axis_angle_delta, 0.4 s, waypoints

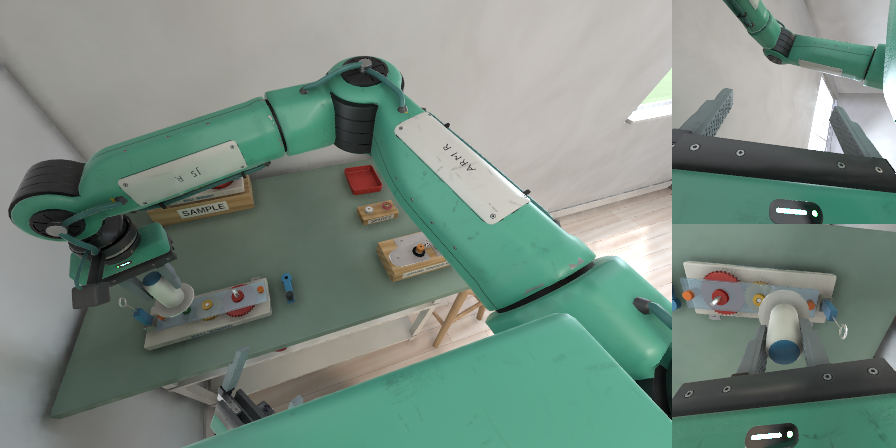R 422 208 142, 1 0 -100, -26 96 0, 35. L 239 56 97, 48 -52 70, -80 -59 11, 110. Base. Head -17 48. Camera 128 -22 547, 64 -20 -74, -29 -96 0

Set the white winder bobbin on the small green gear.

right position: 0.0 0.0 -2.2; gripper: 2.5
left position: 0.0 0.0 0.0; rotation: 1.00 0.07 0.00 0.1
base: 0.0 0.0 0.0
head: 0.1 0.0
